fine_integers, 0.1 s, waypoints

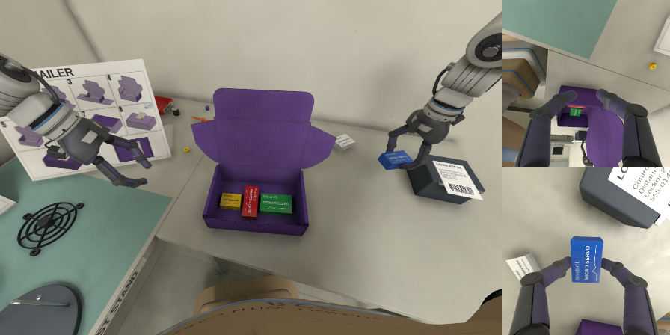R 394 -480 885, 1 0 -100, -100 -1 -1, 39, tips 0 -28 146, 0 27 146. L 398 196 942, 0 -42 -91, 100 0 0, 30, tips 0 24 146, 0 -23 147. Base. Head -9 50. Camera 106 -12 1273, 63 -9 -77, -15 -99 0
39366,-47986,88465,-22316,22030,-100,3876,0,-2800,14556,0,2736,14584,39831,19632,94208,19761,19819,-4378,2988,0,2379,14632,0,-2269,14676,0,0,0,-1502,8810

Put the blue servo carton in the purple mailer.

39397,-47920,90099,-22356,22071,-35,2445,0,-1175,14067,0,570,13899,39829,19655,94198,19755,19819,-4385,2922,0,2377,14637,0,-2304,14686,23,-8,10,-1317,8759
